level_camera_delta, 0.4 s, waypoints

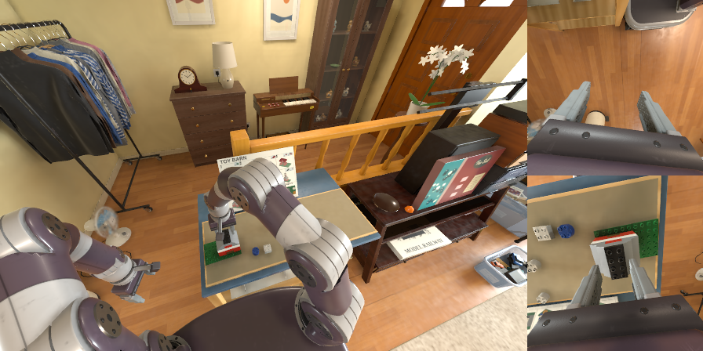R -155 671 365, -1 100 0, -95 -1 -32, 46. L -424 721 184, 1 100 -1, 3 -1 -100, 76. Base. Camera 821, 0 69 73, 100 0 0

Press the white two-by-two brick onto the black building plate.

R578498494500503499500 L500500500 B500500500
